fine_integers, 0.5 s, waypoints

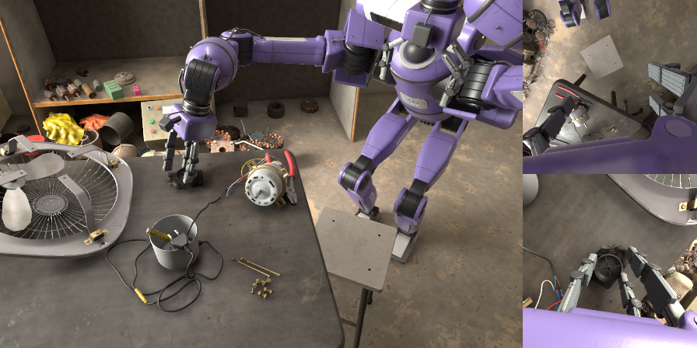R 787 -329 763, 31 -10 -95, -30 -95 0, 50. L 479 92 1006, 0 0 -100, 0 100 0, 128. Camera 1259 302 1433, -58 -46 -67, -62 78 0
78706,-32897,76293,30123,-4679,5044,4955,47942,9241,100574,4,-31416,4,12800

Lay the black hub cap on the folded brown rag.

78744,-32861,76170,30123,-4677,5043,7034,47945,9261,100573,0,-31416,7,12800
